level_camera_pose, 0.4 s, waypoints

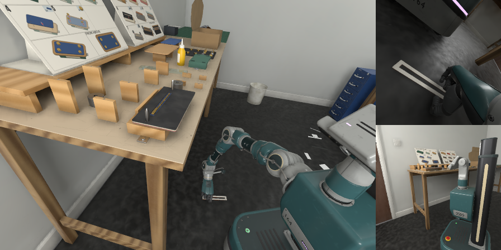R 228 1071 692, 0 100 -3, 1 -3 -100, 23, tips 16 20 106, 16 73 108, 6 44 74, -10 40 66, -21 39 60. Base. Camera 1075, 5 57 82, 100 -8 0
R557768423500600497501497400023t500500500i500500500m500500500r500500500l500500500 B500500500

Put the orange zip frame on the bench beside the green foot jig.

R557770423500600497501497400023m500500499
